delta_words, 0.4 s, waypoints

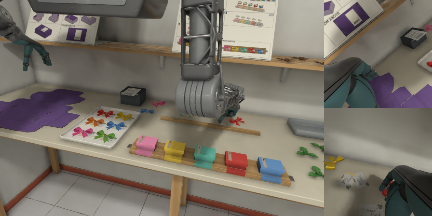R 318 437 867, -12 97 21, 65 -9 76, 42, tips 15 8 119, 15 87 120, 6 43 74, -10 40 66. L -545 228 900, 1 100 1, -39 1 -92, 96, tips 15 12 123, 21 -106 124, 4 -106 125, -13 -107 122. Base. Camera 476, 2 41 91, 100 -5 0

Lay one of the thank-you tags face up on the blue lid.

R left 2 down 1 near 6 tipaway 1 cw 26 tipleft 3 open 1t500499500i500500500m500500500r500500500 L right 0 B500500500
